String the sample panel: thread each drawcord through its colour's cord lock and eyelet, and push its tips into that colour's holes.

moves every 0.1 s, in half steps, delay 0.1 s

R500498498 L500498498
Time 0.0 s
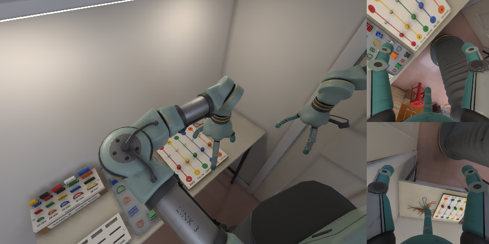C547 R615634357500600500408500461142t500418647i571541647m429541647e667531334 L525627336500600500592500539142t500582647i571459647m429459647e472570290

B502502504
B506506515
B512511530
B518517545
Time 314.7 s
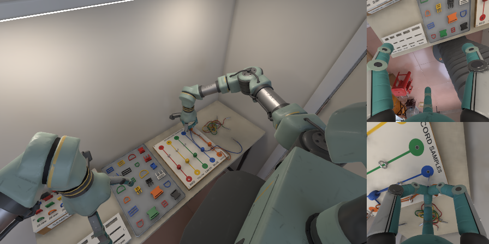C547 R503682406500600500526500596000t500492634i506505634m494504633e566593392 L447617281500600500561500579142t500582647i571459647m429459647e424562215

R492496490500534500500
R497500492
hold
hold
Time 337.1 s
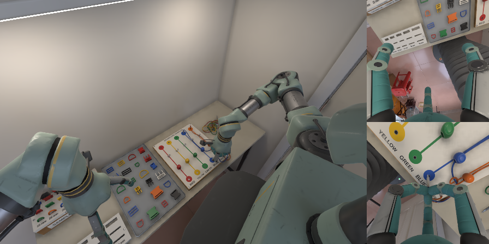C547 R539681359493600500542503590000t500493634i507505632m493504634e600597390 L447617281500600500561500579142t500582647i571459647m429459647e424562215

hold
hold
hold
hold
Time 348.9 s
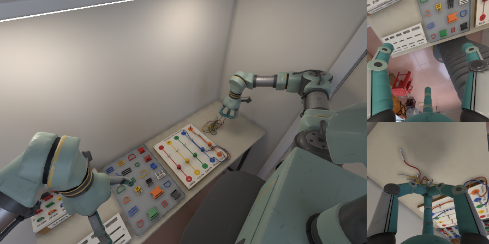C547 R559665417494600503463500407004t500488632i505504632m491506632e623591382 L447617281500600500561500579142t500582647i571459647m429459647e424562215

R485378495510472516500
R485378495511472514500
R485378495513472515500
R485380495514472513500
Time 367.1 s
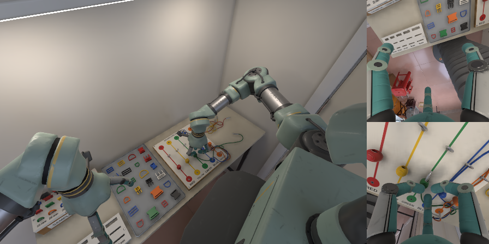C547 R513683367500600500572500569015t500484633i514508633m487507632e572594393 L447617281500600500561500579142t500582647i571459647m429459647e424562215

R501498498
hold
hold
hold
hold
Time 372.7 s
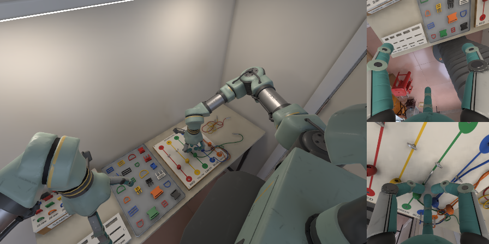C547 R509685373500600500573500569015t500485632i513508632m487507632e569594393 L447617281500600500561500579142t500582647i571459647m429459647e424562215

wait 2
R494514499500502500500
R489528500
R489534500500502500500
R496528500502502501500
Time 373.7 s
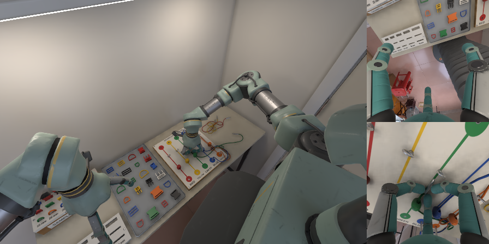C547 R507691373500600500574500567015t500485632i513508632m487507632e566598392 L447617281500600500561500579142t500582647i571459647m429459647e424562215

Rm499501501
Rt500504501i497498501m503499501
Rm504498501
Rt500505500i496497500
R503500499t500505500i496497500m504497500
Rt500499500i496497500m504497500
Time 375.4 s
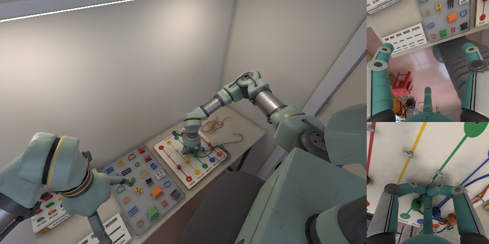C547 R507691374500600500574500567003t500488633i504504633m491505632e566598392 L447617281500600500561500579142t500582647i571459647m429459647e424562215

hold
R503498497
R503494497
R503490499
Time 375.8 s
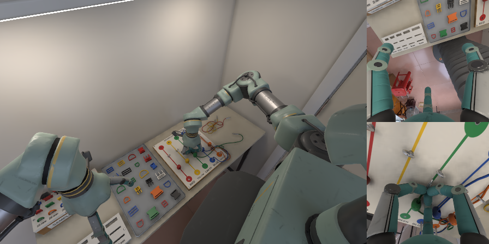C547 R507691373500600500574500568003t500488632i504504633m491505632e566598392 L447617281500600500561500579142t500582647i571459647m429459647e424562215

R501486498500502500500
R499484497500508500500
R499486497500516500500
R499492497
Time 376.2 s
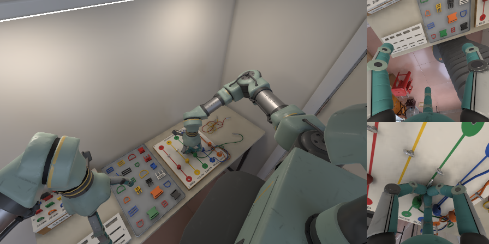C547 R507689373500600500576500565003t500488632i504504633m491505632e566597392 L447617281500600500561500579142t500582647i571459647m429459647e424562215

hold
R501498498500502500500
hold
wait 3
R498498499500510500500
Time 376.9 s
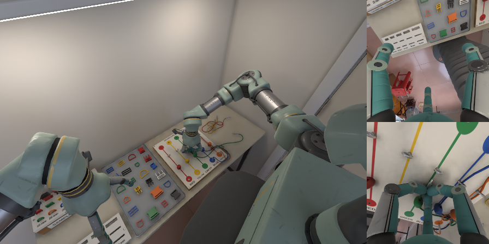C547 R506689373500600500579500562003t500488632i504504633m491505632e566597392 L447617281500600500561500579142t500582647i571459647m429459647e424562215

R492498503500518500500
R488500508500516500500
R487498514
R489498515
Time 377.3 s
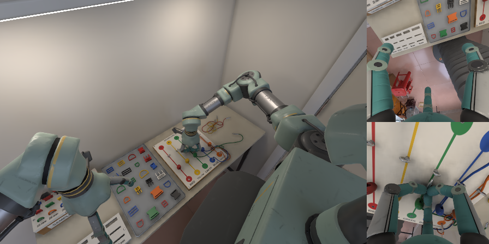C547 R505689374500600500583500555003t500488632i504504633m491505632e566598392 L447617281500600500561500579142t500582647i571459647m429459647e424562215

R490496513
R491496509
R495496506
R495498506
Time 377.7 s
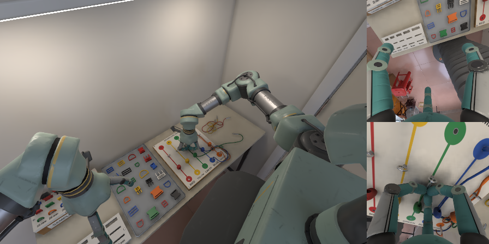C547 R503689377500600500584500555003t500488632i504504633m491505632e564598392 L447617281500600500561500579142t500582647i571459647m429459647e424562215

R495498506
R496496505
R497496503
hold
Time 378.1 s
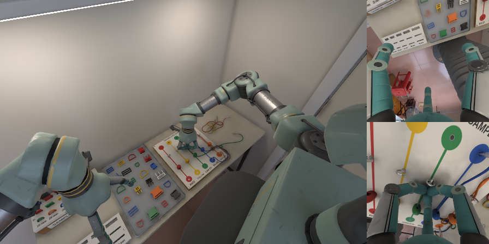C547 R502689378500600500584500555003t500488632i504504633m491505632e564598392 L447617281500600500561500579142t500582647i571459647m429459647e424562215

R500496500
hold
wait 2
Rt500503498i496496497m503498498
Rt500501499i499499499m501499499
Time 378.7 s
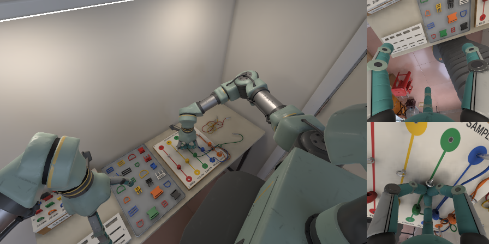C547 R502689379500600500584500555003t500488632i504504633m491505632e563598392 L447617281500600500561500579142t500582647i571459647m429459647e424562215

Rt500499500i501500500m499500500
Rt500498500i502501500m498501500
Rt500496500i503502500m497502500
Rt500496500i503502500m497502500
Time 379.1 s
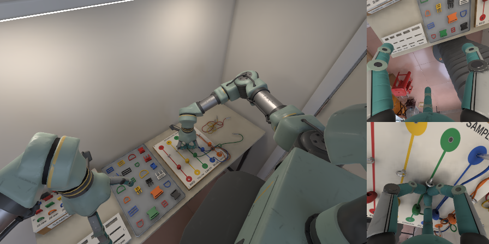C547 R502689379500600500584500555005t500487633i505505633m490506632e563598392 L447617281500600500561500579142t500582647i571459647m429459647e424562215

Rt500498500i504502500
Rt500501500
R503498497
R514498493500492500500t500501500
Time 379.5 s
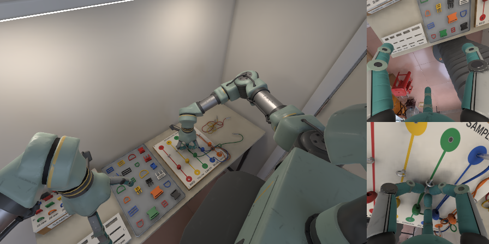C547 R502689379500600500584500555012t500484633i509507633m488508632e563598392 L447617281500600500561500579142t500582647i571459647m429459647e424562215

R525496487500482500500
R529498489500480500500i503501500
R524500491500484500500
R515506496
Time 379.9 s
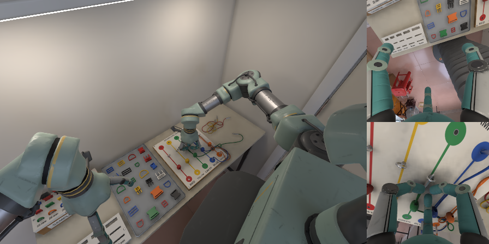C547 R505689377500600500579500561012t500485632i510507633m487508632e566597392 L447617281500600500561500579142t500582647i571459647m429459647e424562215

R505510498500496500500i502500500
R498508505m499500500
R491504511
R486498516
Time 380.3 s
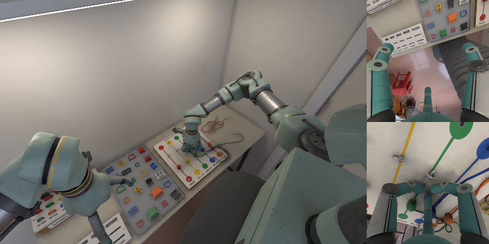C547 R507690377500600500577500564014t500485632i513508633m487508632e567598392 L447617281500600500561500579142t500582647i571459647m429459647e424562215

R486498518
R486496518t500499501
R488492517
R494480508
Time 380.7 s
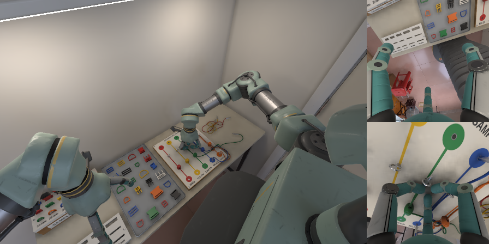C547 R504690380500600500576500564014t500485632i513508633m487508633e565598392 L447617281500600500561500579142t500582647i571459647m429459647e424562215

R495466506
R489464506500494500500
R481470507500486500500
R481480507500486500500
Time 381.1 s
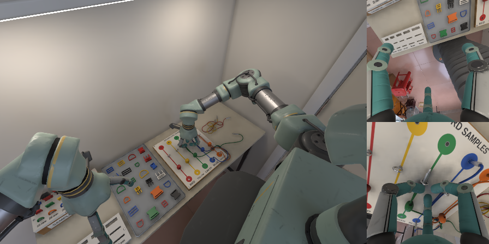C547 R502686382500600500576500565015t500485633i513508633m487508633e565595392 L447617281500600500561500579142t500582647i571459647m429459647e424562215

hold
hold
R501498498
hold
hold
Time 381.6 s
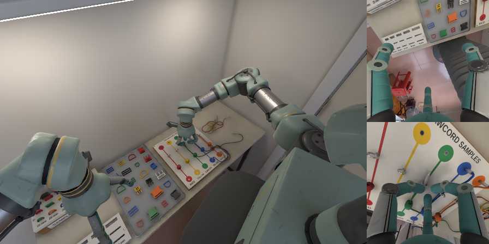C547 R500684383500600500572500570015t500485633i513508633m487508633e563594392 L447617281500600500561500579142t500582647i571459647m429459647e424562215

hold
R491508505500488500500t500499500i501500500m499501500
R480518511502476501500
R476524515500470500500
R479524513500474500500
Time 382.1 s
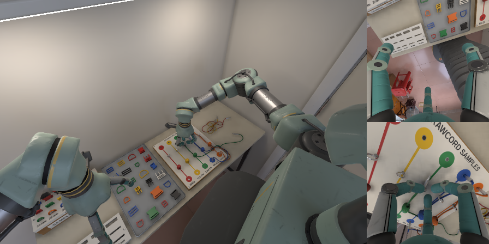C547 R498686384500600500565500576017t500484633i514508633m486508633e561595391 L447617281500600500561500579142t500582647i571459647m429459647e424562215

R487520509500484500500
R497516503502492501500
R500508500
hold
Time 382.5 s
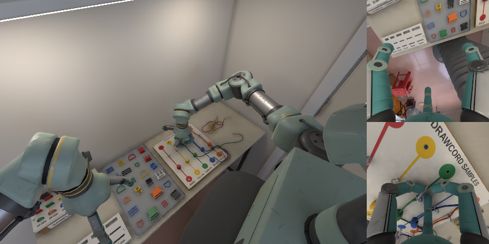C547 R495690386500600500557500582017t500484633i514508633m486508633e557597390 L447617281500600500561500579142t500582647i571459647m429459647e424562215

R501498498
hold
hold
Rt500505500i495497500m504497500
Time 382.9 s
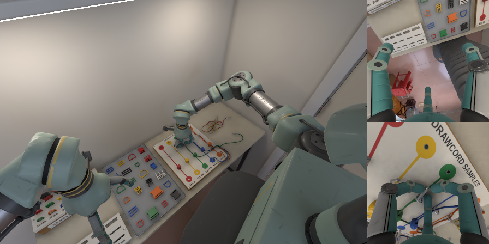C547 R495691386500600500557500582017t500484633i514508633m486508633e557598390 L447617281500600500561500579142t500582647i571459647m429459647e424562215

hold
Rt500505500m504497500
Rt500505500i495497500m505498500
Rt500500499i499500500m502499500
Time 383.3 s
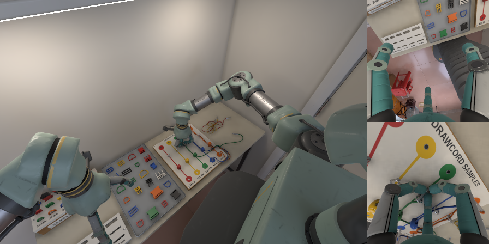C547 R495691386500600500557500582008t500488633i510506633m489506633e557598390 L447617281500600500561500579142t500582647i571459647m429459647e424562215

Rt500502498i496498497m502498498
Rt500504496i494496494m504497495
Rt500506496i493495493m506496494
R501498498i495496495m505496496
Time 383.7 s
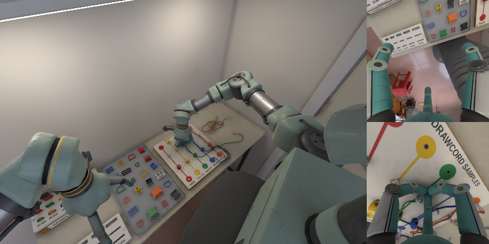C547 R495691386500600500557500582003t500490631i507504631m492505631e557598390 L447617281500600500561500579142t500582647i571459647m429459647e424562215

Rt500504498i496497497
R497496501500496500500i496497498
R486492511500488500500
R471488524500480500500
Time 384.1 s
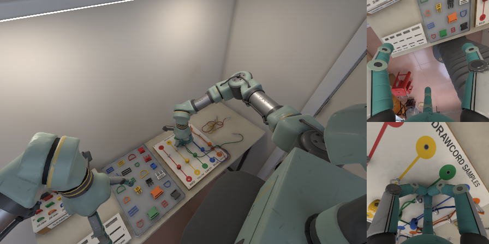C547 R495691386500600500556500583002t500490632i507504631m492505631e557598390 L447617281500600500561500579142t500582647i571459647m429459647e424562215

R459488538501476503500
R453492547503478503500
R451494550505482504500
R455498546504486502500
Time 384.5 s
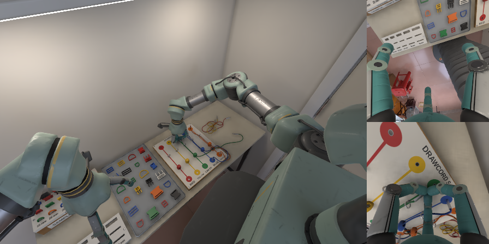C547 R487690394499600501544500590002t500491632i506504631m492505631e552597389 L447617281500600500561500579142t500582647i571459647m429459647e424562215

R472502529500490500500
R488508512497494497500
hold
hold
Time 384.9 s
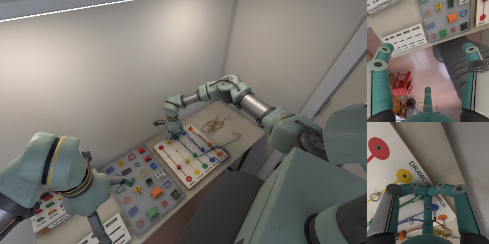C547 R482691399500600500539500592002t500491632i506504631m492505631e545599387 L447617281500600500561500579142t500582647i571459647m429459647e424562215

Rm505495496
hold
hold
hold
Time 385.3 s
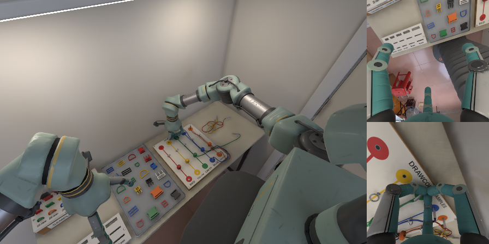C547 R482691399500600500539500592002t500490632i506504631m492505632e545600386 L447617281500600500561500579142t500582647i571459647m429459647e424562215

hold
R503498499
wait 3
Rt500503498i498498498m503497497
Rt500501500i500499500m501499500
Rt500499500i501501500m499501500
Rt500497500i502501500m498501500
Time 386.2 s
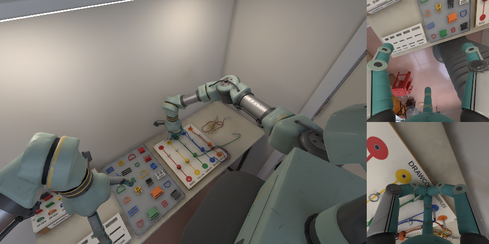C547 R482691399500600500539500592002t500490632i506504631m492505632e545600386 L447617281500600500561500579142t500582647i571459647m429459647e424562215

Rt500496500i503502500m496502500
Rt500496500i506503500m496502500
Rt500497501i505503501
Rm498501501
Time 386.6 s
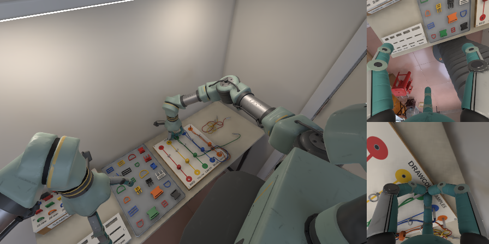C547 R483691399500600500539500592009t500487632i509505631m489506632e545600386 L447617281500600500561500579142t500582647i571459647m429459647e424562215

R503492497t500498501i502502501m498501501
R503476497500502500500
R510464493500508500500t500499500
R523466484500526500500
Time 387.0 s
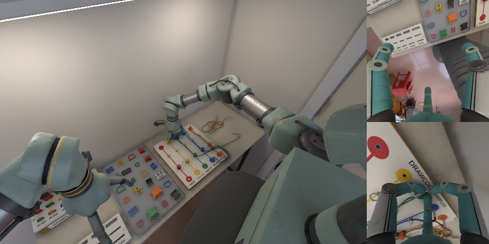C547 R483690399500600500539500592015t500484633i513508632m487508633e545599386 L447617281500600500561500579142t500582647i571459647m429459647e424562215

R538478473500542500500
R549486465500556500500
R550490466500558500500
R544492470500550500500e531492509
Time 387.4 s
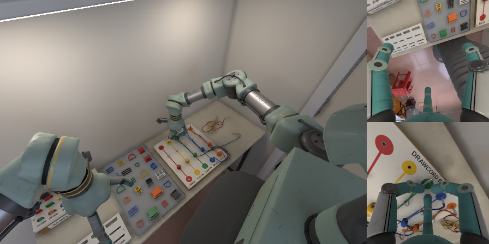C547 R488686395500600500558500581016t500484633i513508632m486508633e552596389 L447617281500600500561500579142t500582647i571459647m429459647e424562215

R532496477500538500500
R517496486
hold
hold
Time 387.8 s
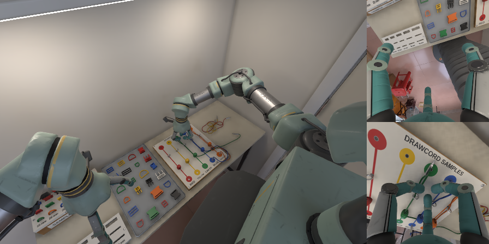C547 R494685391500600501577500563016t500484633i513508632m486508633e558594391 L447617281500600500561500579142t500582647i571459647m429459647e424562215

hold
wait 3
R486512498500504500500
R473526497500508500500
R474532495500508500500
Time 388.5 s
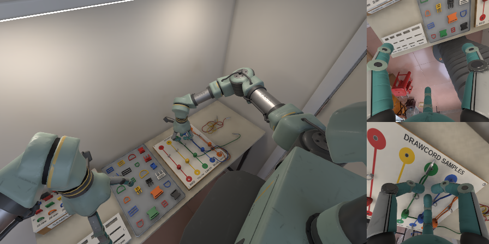C547 R494685391500600500578500563016t500484633i513508632m486508633e557594391 L447617281500600500561500579142t500582647i571459647m429459647e424562215

R486526498
R496516498500502500500
hold
Ri501500500
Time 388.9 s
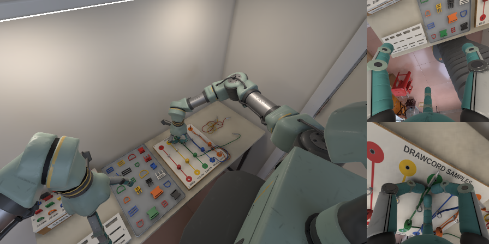C547 R490691391500600500580500560016t500484632i513508632m486508632e553598389 L446617281500600500561500579142t500582647i571459647m429459647e424562215

hold
hold
Rt500505500i496497500m504498500
hold
Rm504498500
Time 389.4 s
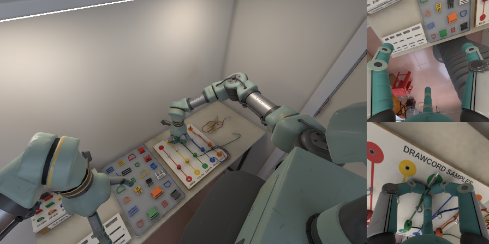C547 R490691391500600500580500560012t500487632i512507632m488507632e553599389 L447617281500600500561500579142t500582647i571459647m429459647e424562215

Rt500504500i496498500m504498500
Rt500504500i496498500m504498500
Rt500504500m504498500
Rt500504500i496498500m504498500
